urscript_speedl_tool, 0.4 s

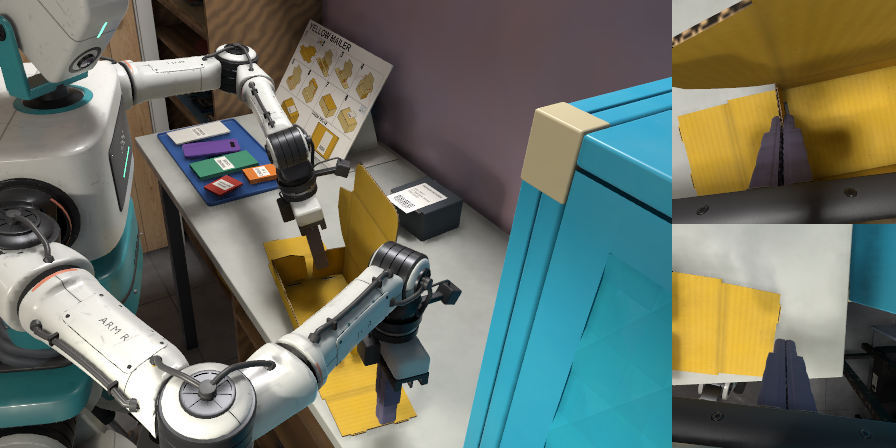R 89 731 590, 0 100 -2, 32 -2 -95, 0. L -13 734 952, 22 97 7, 26 1 -97, 2. Base. Camera 780, 1 56 83, 100 -2 0

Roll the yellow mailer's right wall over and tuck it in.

speedl(in_tool([-0.001, 0.008, 0.068, 0.00, 0.00, 0.00]), a=5) # right
rq_move(255) # right
speedl(in_tool([0.000, 0.000, 0.000, 0.00, 0.00, 0.00]), a=5) # left
rq_move(255) # left
set_base([0.000, 0.000, 0.000])
